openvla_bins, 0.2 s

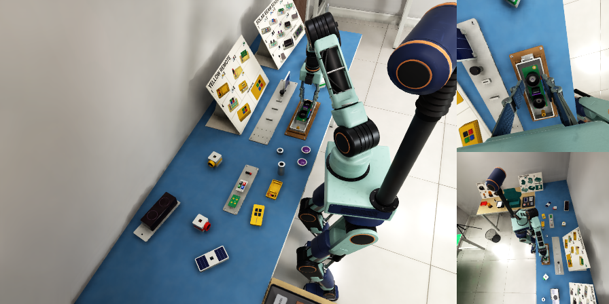R 386 -258 1666, 8 63 78, 91 28 -32, 46. Base. Camera 2036, -8 -63 -77

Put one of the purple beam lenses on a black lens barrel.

123 126 111 128 128 128 107 128 128 128
